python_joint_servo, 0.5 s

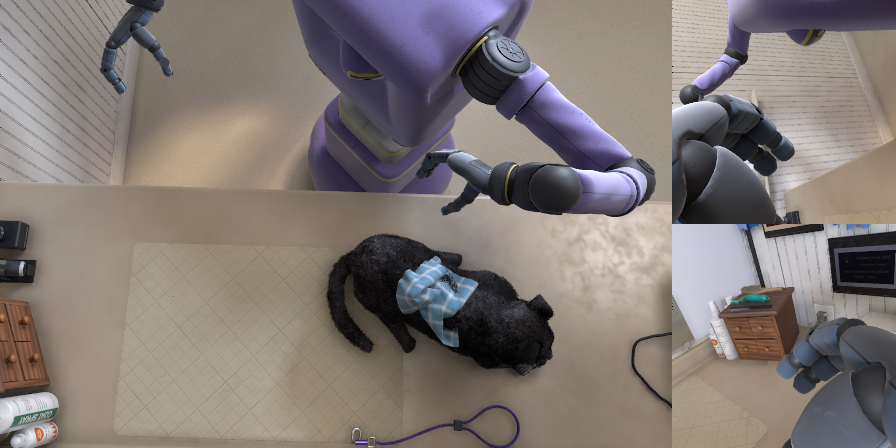R joints 91 46 -52 111 62 -74 101, 569 -152 330, 29 73 -61, 93 -37 0, 70, tips 17 -3 105, 26 83 106, 7 83 106. L joints 124 95 -73 119 139 -80 -79, 337 350 326, 63 -19 -75, 25 97 -3, 57, tips 17 -4 106, 26 -76 106, 7 -76 106. Torso joints 323. Camera 640 425 1199, -15 -17 -97, -73 68 0
right.servo_j([1.593, 0.799, -0.908, 1.938, 1.082, -1.296, 1.762])
right.gripper.move(0.070)
right.move_thumb(0.017, -0.003, 0.105)
right.move_index(0.026, 0.083, 0.106)
right.move_middle(0.007, 0.083, 0.106)
left.servo_j([2.156, 1.658, -1.266, 2.082, 2.431, -1.395, -1.380])
left.gripper.move(0.057)
left.move_thumb(0.017, -0.004, 0.106)
left.move_index(0.026, -0.076, 0.106)
left.move_middle(0.007, -0.076, 0.106)
torso.move(0.323)

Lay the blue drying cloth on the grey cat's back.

finish()
